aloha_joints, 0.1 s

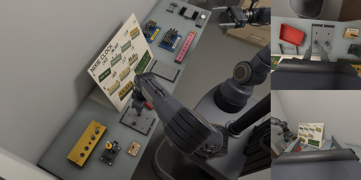R joints 41 -11 -20 125 68 89 52, 326 -315 1110, 76 64 -7, 64 -76 -5, 110. L joints 27 21 39 117 -40 57 -136, 383 211 891, 0 0 -100, -15 99 0, 28. Torso joints 454. Camera 183 595 1759, 27 -44 -86, -80 -60 5
[0.478, 0.363, 0.674, 2.041, -0.693, 1.004, -2.376, 0.25, 0.716, -0.200, -0.355, 2.185, 1.183, 1.554, 0.902, 1.00, 0.454]

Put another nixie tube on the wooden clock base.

[0.474, 0.374, 0.666, 2.047, -0.706, 0.991, -2.362, 0.25, 0.716, -0.200, -0.355, 2.185, 1.183, 1.553, 0.902, 1.00, 0.454]
